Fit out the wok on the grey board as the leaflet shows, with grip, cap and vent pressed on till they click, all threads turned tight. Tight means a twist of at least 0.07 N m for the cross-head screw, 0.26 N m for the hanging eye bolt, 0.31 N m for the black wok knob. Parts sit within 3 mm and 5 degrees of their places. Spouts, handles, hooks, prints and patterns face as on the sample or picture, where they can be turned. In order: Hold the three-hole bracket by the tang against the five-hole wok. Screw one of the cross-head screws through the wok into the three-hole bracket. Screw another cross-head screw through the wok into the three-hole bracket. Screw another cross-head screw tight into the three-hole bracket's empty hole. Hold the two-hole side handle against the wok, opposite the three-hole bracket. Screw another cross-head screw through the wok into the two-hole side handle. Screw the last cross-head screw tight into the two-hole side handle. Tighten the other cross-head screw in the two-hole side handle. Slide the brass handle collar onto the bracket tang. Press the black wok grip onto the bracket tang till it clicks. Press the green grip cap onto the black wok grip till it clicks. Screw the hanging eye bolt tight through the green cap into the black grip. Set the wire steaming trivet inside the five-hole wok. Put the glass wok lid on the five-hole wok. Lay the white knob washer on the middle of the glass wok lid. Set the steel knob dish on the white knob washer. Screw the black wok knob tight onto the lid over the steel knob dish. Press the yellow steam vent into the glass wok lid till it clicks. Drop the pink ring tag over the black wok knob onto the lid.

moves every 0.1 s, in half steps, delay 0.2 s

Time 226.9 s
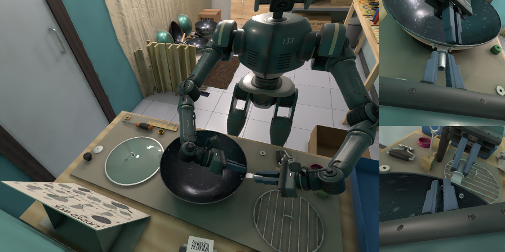C544 R534666353592532479493461408008e486633437 L540663343417542537541501591014e639634376

R501504494567536480500
R500504496542522489500
hold
hold
R502502496502502498500
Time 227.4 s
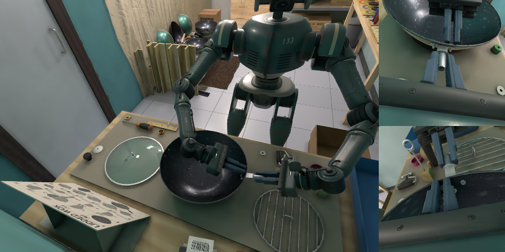C544 R534666352590531469464514408007e480633442 L540663343417542536541502591014e639634376

hold
R502502496502502498510
R502504496502500500507
hold
hold
R504502500498498500500
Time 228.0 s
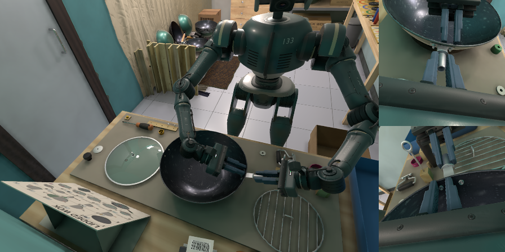C544 R533666352590531469463515408014e481633442 L540663343417542536541502591014e639634376

R504502502479488506500
R505502505456476513500
R505504505435464521500
R503508506423458525500
R501510506418454527500
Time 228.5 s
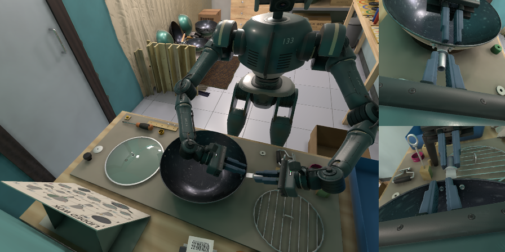C544 R534666352591531473474492404014e482633441 L540663343417542536541502591014e639634376

R502510504418454527500
R502508502416454526500
R504504504416454526500
R504502504416452526500
R502504502416452526500
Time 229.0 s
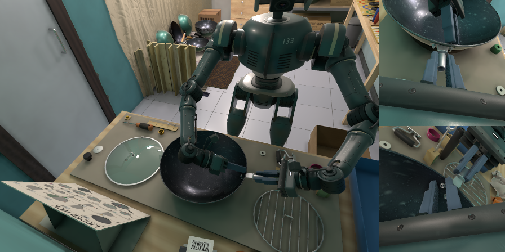C544 R533667353592538487521427435014e489632435 L540663343417542537541502591014e639634376

R500504500417454524500
R500506500419454525500
R500504500427460522500
R500504496442468517500
R502502496465482510500
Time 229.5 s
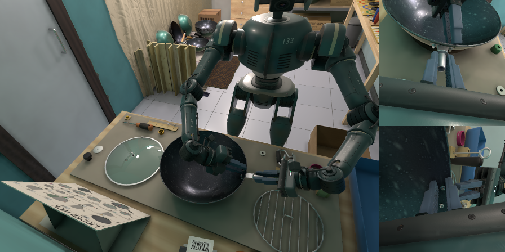C544 R533668354585551491552416515014e490629433 L540663343417542536541502591014e639634376

hold
hold
hold
R502500496500500498496
hold
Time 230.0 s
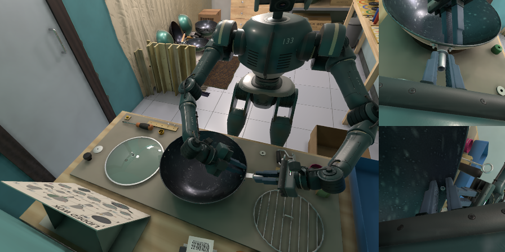C544 R533669354583555490554425539014e488629434 L540663343417542536541502591014e639634376

R504500496502500498497
hold
R504500496500502500500
hold
R504500496500502498497
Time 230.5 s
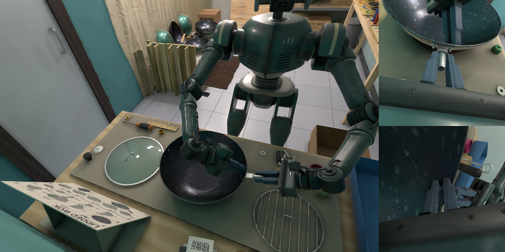C544 R533669354583555491554425539008e489629433 L540663343417542536541502591014e639634376

hold
R504500496513508495500
R504498498534520488500
R506498499557532480500
R506496497573542476500
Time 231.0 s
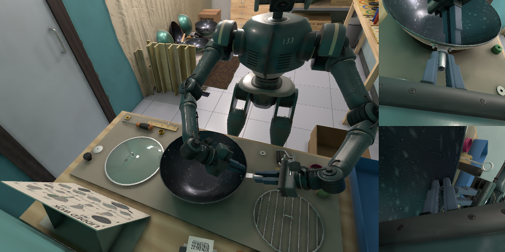C544 R533669354584554491554422532007e489629434 L540663343417542536541502591014e639634376

R506496497583546476500
R507496495586548474500
R505496495586548474500
R505496495586548474500
R505498493588548474500
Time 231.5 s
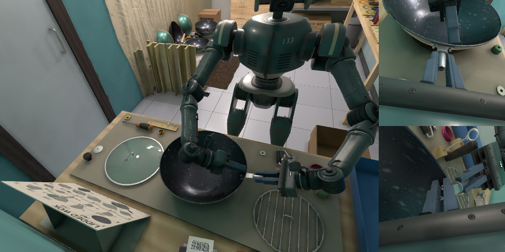C544 R533667354591541489533416457007e491630433 L540663343417542536541502591014e639634376

R503498492588548474500
R503498492588548474500
R503500492588548474500
R501500492583544476500
R501502492573538476500e478492516
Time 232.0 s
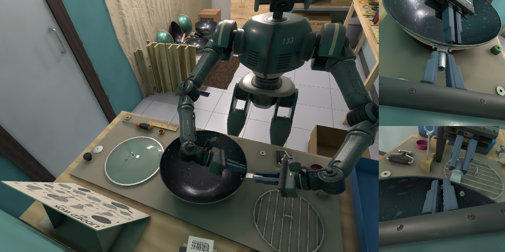C544 R534666353592532477487470406007e486634438 L541663343417542537541501591014e639634376

R501502494552528482500
R502502496529516491500
R502502496
hold
hold
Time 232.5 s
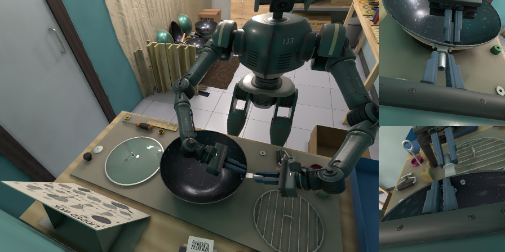C544 R534666352590531469463514408007e480633442 L541663343417542537541501591014e639635376

R502502496502500498508
hold
hold
hold
R504502500490494503500
R506500503469482510500
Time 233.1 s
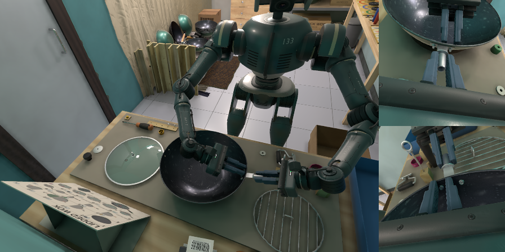C544 R533666352590531469463515408015e480633442 L540663343417542537541502591014e639634376

R506502503446468518500
R504504504429460522500
R504508504421456525500
R502510504416454526500
R502510504416454528500
